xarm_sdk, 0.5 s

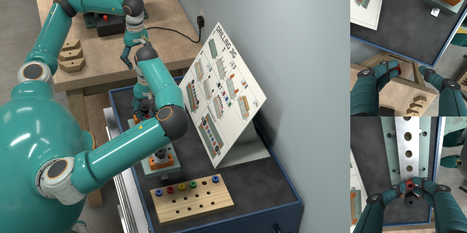R 384 32 88, -3 1 -100, -100 9 3, 12, tips 0 -14 145, 12 15 146, -12 16 146. L 429 269 125, 0 1 -100, -97 -23 0, 42, tips 0 30 146, 12 -29 146, -12 -29 147. Base. Camera 9 -1226 1313, 25 68 -69, 93 -36 -2
right.set_servo_cartesian([383.8, 32.3, 88.5, 178.4, 0.5, -95.1])
right.set_gripper_position(82)
right.move_thumb(0.0, -13.7, 145.2)
right.move_index(11.5, 14.9, 146.3)
right.move_middle(-11.5, 16.4, 146.3)
left.set_servo_cartesian([429.0, 269.0, 124.8, -179.9, 0.3, -76.7])
left.set_gripper_position(285)
left.move_thumb(0.0, 30.3, 145.7)
left.move_index(11.5, -29.1, 146.4)
left.move_middle(-11.5, -29.1, 147.1)
base.move(0.0, 0.0, 0.0)

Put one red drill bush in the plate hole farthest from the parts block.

right.set_servo_cartesian([383.6, 32.4, 77.4, 178.4, 0.5, -95.6])
right.set_gripper_position(0)
right.move_thumb(0.0, -3.0, 140.1)
right.move_index(11.5, 5.7, 142.9)
right.move_middle(-11.5, 8.3, 143.8)
left.set_servo_cartesian([428.7, 269.1, 125.0, -179.9, 0.3, -76.7])
left.move_thumb(0.0, 30.2, 145.8)
left.move_index(11.5, -29.0, 146.7)
left.move_middle(-11.5, -29.0, 147.1)
base.move(-0.1, 0.2, 0.0)
